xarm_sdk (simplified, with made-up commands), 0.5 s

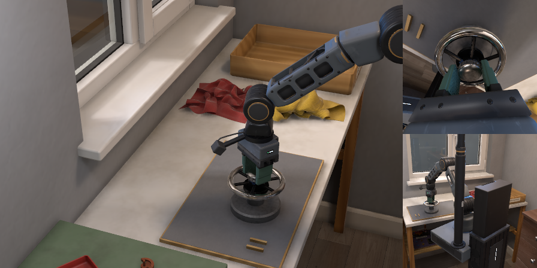R 548 -74 118, 0 0 -100, 53 -85 0, 44. Base. Camera 649 1196 1018, 2 -85 -53, -100 -2 -1
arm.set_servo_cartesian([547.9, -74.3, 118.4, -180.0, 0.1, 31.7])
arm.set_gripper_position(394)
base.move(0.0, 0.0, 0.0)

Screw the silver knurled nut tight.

arm.set_servo_cartesian([547.1, -74.8, 118.3, -180.5, 0.0, 7.7])
arm.set_gripper_position(530)
base.move(0.1, 0.0, 0.0)
